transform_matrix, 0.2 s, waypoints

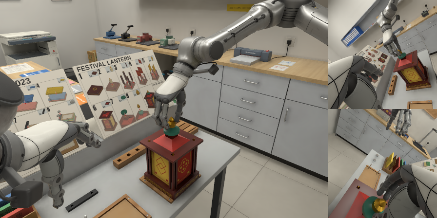R 586 24 243, 1 0 -100, 9 100 0, 35, tips 14 25 134, 26 76 136, 7 76 135, -11 44 71. L 522 352 304, 17 -29 -94, -48 81 -34, 104, tips 9 10 133, 25 -112 135, 6 -113 135, -11 -113 131. Base. Camera 187 463 584, 63 -64 -45, -72 -69 -2
right matrix: -0.996 0.091 0.005 0.586 0.091 0.996 -0.003 0.024 -0.005 -0.003 -1.000 0.243; gripper: 0.035; thumb: 0.014 0.025 0.134; index: 0.026 0.076 0.136; middle: 0.007 0.076 0.135; ring: -0.011 0.044 0.071
left matrix: -0.862 -0.476 0.172 0.522 -0.506 0.811 -0.292 0.352 -0.001 -0.339 -0.941 0.304; gripper: 0.104; thumb: 0.009 0.010 0.133; index: 0.025 -0.112 0.135; middle: 0.006 -0.113 0.135; ring: -0.011 -0.113 0.131
base: 0.000 0.000 0.000

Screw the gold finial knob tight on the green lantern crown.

right matrix: -0.957 -0.289 0.005 0.585 -0.289 0.957 -0.002 0.024 -0.004 -0.004 -1.000 0.243; thumb: 0.015 0.025 0.134; index: 0.026 0.076 0.135; middle: 0.007 0.077 0.135
left matrix: -0.863 -0.476 0.171 0.521 -0.506 0.812 -0.292 0.353 0.000 -0.339 -0.941 0.304
